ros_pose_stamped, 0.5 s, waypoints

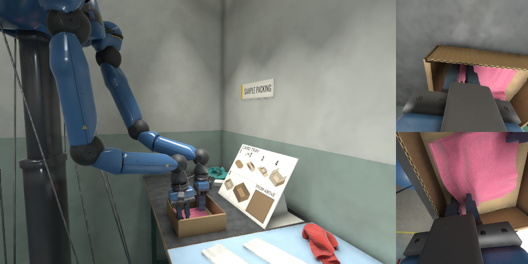R 410 -68 31, 10 2 -99, 98 18 10, 19. L 493 55 26, 0 -1 -100, 13 -99 1, 20. Base. Camera 368 -959 462, 11 99 -10, 99 -11 -1
right_pose: {position: {x: 0.4098, y: -0.0676, z: 0.0309}, orientation: {x: 0.640, y: 0.766, z: 0.041, w: 0.030}}
right_gripper: {position: 0.0190}
left_pose: {position: {x: 0.4926, y: 0.0549, z: 0.0263}, orientation: {x: 0.998, y: 0.067, z: -0.001, w: 0.004}}
left_gripper: {position: 0.0203}
base: {forward: 0.0000, left: 0.0000, turn_left: 0.000}

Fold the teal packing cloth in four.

right_pose: {position: {x: 0.4139, y: -0.0661, z: 0.0537}, orientation: {x: 0.640, y: 0.767, z: 0.041, w: 0.030}}
right_gripper: {position: 0.0217}
left_pose: {position: {x: 0.4922, y: 0.0546, z: 0.0486}, orientation: {x: 0.998, y: 0.067, z: -0.001, w: 0.003}}
base: {forward: 0.0000, left: 0.0001, turn_left: 0.000}
